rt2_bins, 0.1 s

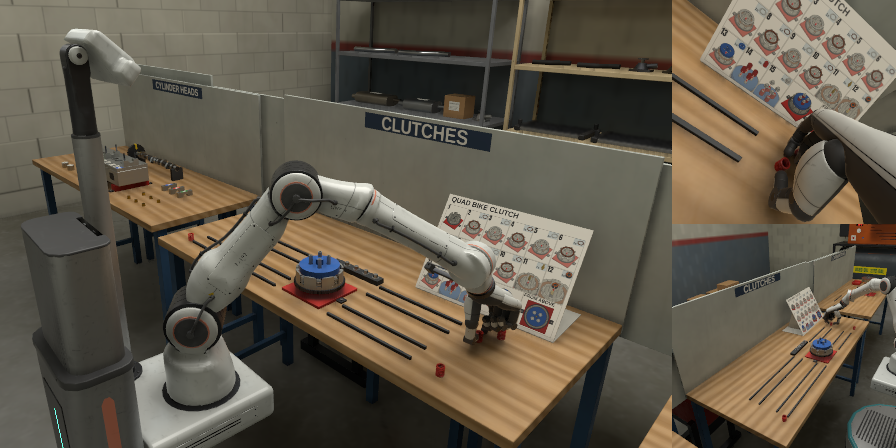R 664 -324 9, -1 1 -100, 100 6 -1, 15, tips 24 41 155, 24 93 156, 9 62 105, -14 57 94, -30 56 85. Base. Camera -380 -932 755, 62 69 -36, 75 -66 2

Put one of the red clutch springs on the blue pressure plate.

0 128 128 128 128 128 128 235 128 130 128 128 126 128 128 128 128 128 128 128 128 128 128 128 128 128
